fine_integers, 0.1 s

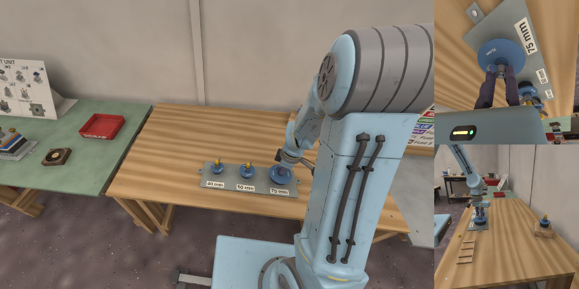R 411 -4 79, 0 1 -100, -94 33 1, 19. Base. Camera 17 194 653, 65 8 -76, 12 -99 0
41135,-433,7891,-18203,25590,113,1869,0,0,0

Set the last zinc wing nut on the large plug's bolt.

41352,-56,7791,-12233,28952,148,0,3,-18,0
